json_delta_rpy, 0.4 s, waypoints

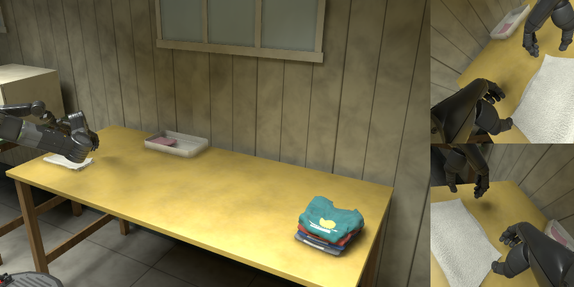R 537 -66 68, -11 1 -99, 92 39 -9, 47, tips 15 16 125, 21 78 125, 4 78 125, -12 78 122, -28 80 109. L 559 126 66, -9 -4 -100, -88 46 6, 46, tips 15 -16 124, 21 -77 125, 4 -78 126, -13 -78 122, -28 -80 109. Base. Camera -735 -1627 905, 78 48 -39, 52 -85 -2

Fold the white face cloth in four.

{"right": {"position": {"x": -45.3, "y": 16.3, "z": 6.3}, "rotation": {"roll": -3.3, "pitch": -2.7, "yaw": 20.5}, "thumb": {"thumb_x": -0.1, "thumb_y": 0.1, "thumb_z": 0.0}, "index": {"index_x": 0.0, "index_y": 0.5, "index_z": -0.6}, "middle": {"middle_x": -0.3, "middle_y": 0.1, "middle_z": -0.3}, "ring": {"ring_x": 0.0, "ring_y": 0.1, "ring_z": 0.0}, "little": {"little_x": 0.3, "little_y": 0.6, "little_z": 0.4}}, "left": {"position": {"x": -7.1, "y": 8.6, "z": 2.4}, "rotation": {"roll": -2.9, "pitch": -3.9, "yaw": -27.8}, "grip": 0.49, "thumb": {"thumb_x": 0.0, "thumb_y": -0.2, "thumb_z": 0.4}, "index": {"index_x": 0.0, "index_y": -0.1, "index_z": 0.0}, "middle": {"middle_x": -0.7, "middle_y": -0.5, "middle_z": -0.8}, "ring": {"ring_x": -0.5, "ring_y": 0.8, "ring_z": 0.1}, "little": {"little_x": 0.1, "little_y": 0.0, "little_z": -0.2}}, "base": {"forward": -0.1, "left": 0.0, "turn_left": 0.0}}
